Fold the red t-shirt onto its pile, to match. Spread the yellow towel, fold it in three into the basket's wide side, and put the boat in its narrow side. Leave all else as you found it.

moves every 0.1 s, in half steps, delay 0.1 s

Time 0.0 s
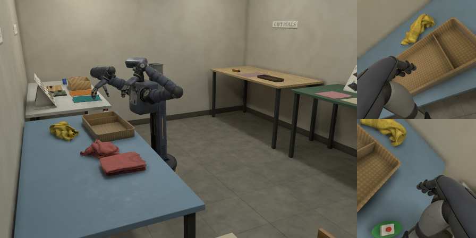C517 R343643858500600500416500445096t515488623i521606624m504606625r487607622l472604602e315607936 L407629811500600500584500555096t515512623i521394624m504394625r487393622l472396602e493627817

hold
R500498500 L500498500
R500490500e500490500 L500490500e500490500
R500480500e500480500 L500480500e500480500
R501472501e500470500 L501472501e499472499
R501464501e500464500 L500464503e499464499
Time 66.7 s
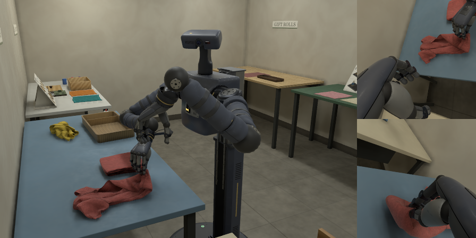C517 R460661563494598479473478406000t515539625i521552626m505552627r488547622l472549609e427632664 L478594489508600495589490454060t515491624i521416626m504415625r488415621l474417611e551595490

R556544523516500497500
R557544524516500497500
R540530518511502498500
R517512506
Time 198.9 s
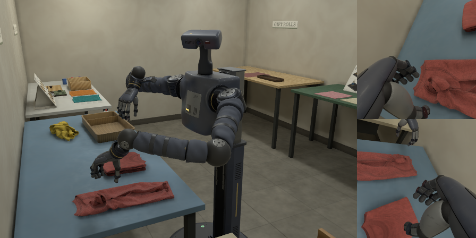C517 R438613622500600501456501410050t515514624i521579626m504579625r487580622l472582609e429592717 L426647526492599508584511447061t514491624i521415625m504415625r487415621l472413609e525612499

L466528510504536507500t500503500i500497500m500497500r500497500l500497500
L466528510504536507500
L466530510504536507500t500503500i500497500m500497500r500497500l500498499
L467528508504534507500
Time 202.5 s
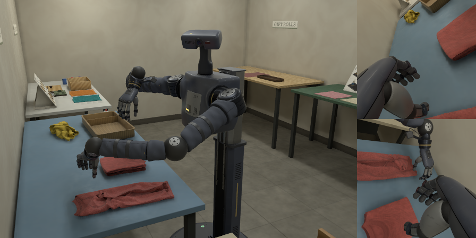C517 R438613622501600501456501410050t515514624i521579626m504579625r487580622l472582609e429592717 L400658564489598518551521417051t515485624i521420625m504418625r487420621l473416609e493617525

Lt500498500i500502500m500501500
L506496495t499506500i500498500m500502500
R499502490 L531482477499488499500t499510501
R498506477499500501500 L557468456496476496500
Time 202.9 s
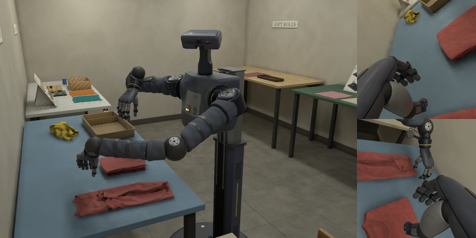C517 R438614622501600501456501410050t515514624i521579626m504579625r487580622l472582609e428592716 L401658563489598518552521417046t515482624i521422625m504420625r487420621l473418609e496617521

R497506470 L574462444496472496500e583484416
R497504470 L575462443496472496500
R497506473 L573460447495472494500
R494506476 L570460450495472494500
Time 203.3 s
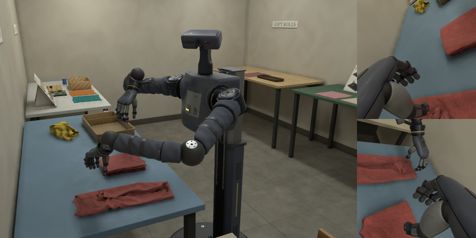C517 R437615615500600500456500410050t515514624i521579626m504579625r487580622l472582609e424594710 L416650551489599512569516429050t515485624i521421625m504421625r487420621l473418609e514613505

R493506474 L569460448495470494500
R499508472 L572464448495472494500
R513516467 L578472461497476494500
R526526463 L583482479499480493500
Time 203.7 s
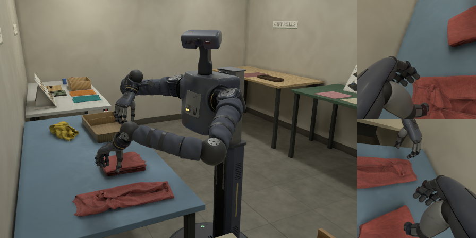C517 R436617609500600500456500410050t515514624i521579626m504579625r487580622l472582609e421596702 L432641539491599505583511445050t515485624i521421625m504421625r487420621l473418609e532608496

R532532460 L584486486499482493500
R532532460 L584486486497482494500
R534532461 L586488484497482494500e584468486
R534530461 L586488484497482494500
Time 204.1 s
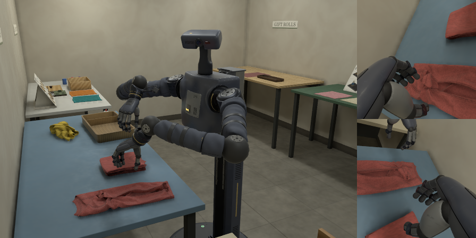C517 R443624601500600500456500410050t515514624i521579626m504579625r487580622l472582609e417601689 L451638536494600503591507458050t515485624i521421625m504421625r487420621l473418609e550602492

R534530461 L586486484497482494500
R533532462 L587486486499484493500
R532532460 L586488484500484494500
R529530463 L579488485499484496500
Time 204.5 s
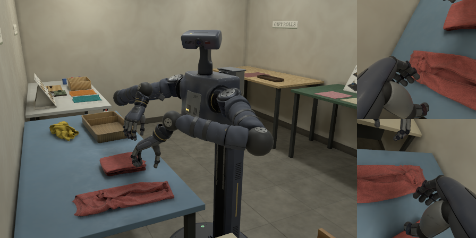C517 R450631592500600500456500410050t515514624i521579626m504579625r487580622l472582609e416606676 L470635532498600501596502471050t515485624i521421625m504421625r487420621l473418609e570595492

R520518477 L550492493499490496500
R507504493499500501500 L516496499500496497500
hold
hold
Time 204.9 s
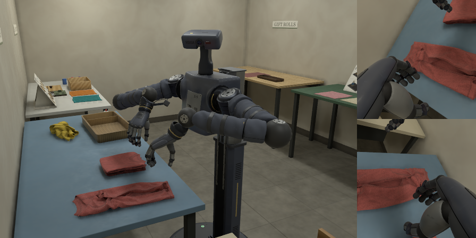C517 R454634588499600500456500410050t515514624i521579626m504579625r487580622l472582609e416608672 L479634531499600500597501477050t515485624i521421625m504421625r487420621l473418609e576592494

L499500499
L501500499
hold
hold
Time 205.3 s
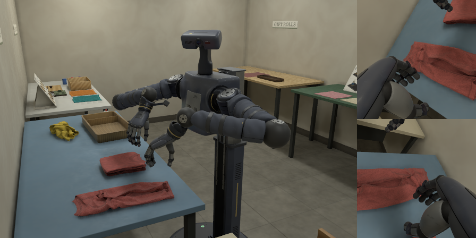C517 R454634588499600500456499410050t515514624i521579626m504579625r487580622l472582609e416608672 L479634530500600500597500477050t515485624i521421625m504421625r487420621l473418609e576592494

hold
R469508472500506500500t500501500i500499500m500499500r500499500l500499500 L501516510503496500500i500501500m500501500r500501500l500501500
R438518443500512500500t500502500r500498500l500498500 L503534516506492500500t500499500i500500501m501500500r500502500l500502500
R426524430501514499500t500507500i500497500m500498500 L503540519506490500500t501493500i500503500m500501500
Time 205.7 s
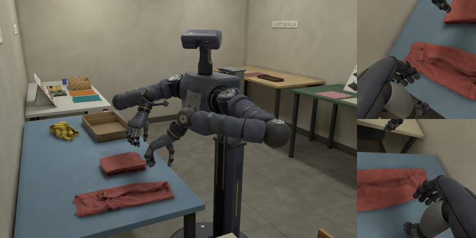C517 R449635584499600500454500411049t515515624i521579626m504579625r487579622l472581609e417608670 L479636532500600502598501479049t515485624i521421625m504421625r487421621l473418609e576593494

R424524428500516500500t500502500m500498500r500498500l500498500 L502540520506490500500t500498500m500503500r500502500l500502500
R424522431499516501500t500507499i500496499m500497499 L503538521506490500500t501492499i500505499
R425522433499516501500t500499500i500498500m500498500r500498500l500498500 L505538520506490500500t500501500i500502500r500502500l500502500
R427522431499516501500t500499500e508510455 L503538521507490502500t500496500i500502500
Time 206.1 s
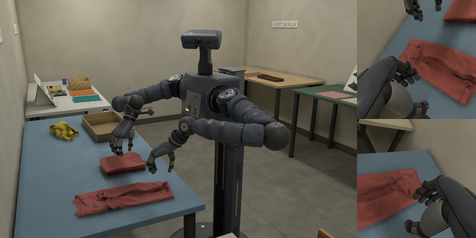C517 R433640569500600500444500417040t515520624i521575625m504576625r487577622l472579609e417609662 L480645536499600506599501487041t516480624i521425625m504424625r487423621l473421609e576596494

R426522430500516500500t500498500i500501500m500501500r500498500l500498500e511510450 L503540521507490499500t499503500i500500501m500501500
R426522430500516500500t500504500i500498500m500499500 L503540519
R428524430499516501500t500499500i500499500m499500500 L503538519t500503500
R449534432497512503500t500505500i500497500m500498500 L503536521
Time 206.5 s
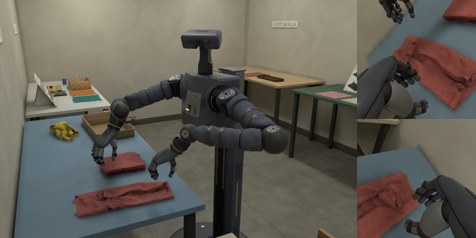C517 R416645554501600501434501425040t515520624i521575625m504576625r487575622l472577609e420610649 L480654541499600510600501492042t515481624i521425626m504425625r488424621l473422609e575599494

R473542435497508503500t500498500i500501500 L503536521
R485548436499506501500t500499500i500501500 L503538521
R485548436497508503500i500501500 L503538519
R485548436497508503500 L503538519
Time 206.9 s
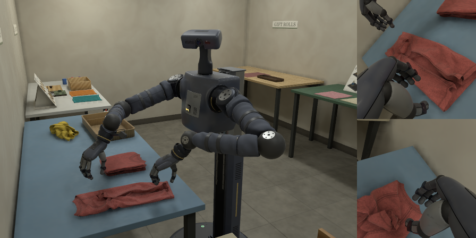C517 R410655539500600500429500429040t515520624i521574625m504574625r487575622l472577609e425612636 L481662545499600510600501492042t515482624i521425626m504425625r488424621l473422609e572604495

R488548436499506501500 L503538519
R488548436499506501500 L501540513
R487548439497506503500e547494430 L500542503
R492546461e531490453 L500542500
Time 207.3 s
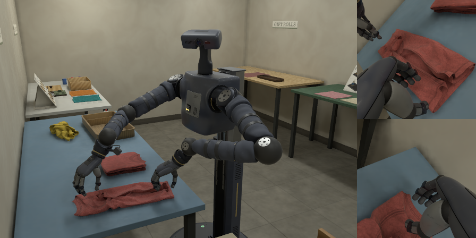C517 R406665526499600500426499433040t515519624i521574625m504574625r487575622l472577609e435612621 L481671548499600510600501492042t515482624i521425626m504425625r488424621l473422609e571609496

R498542486e514496479 L500540500
R500542500e506500489 L500528500
R500540503e507504493 L500518500
R500528500e507504493 L501514501
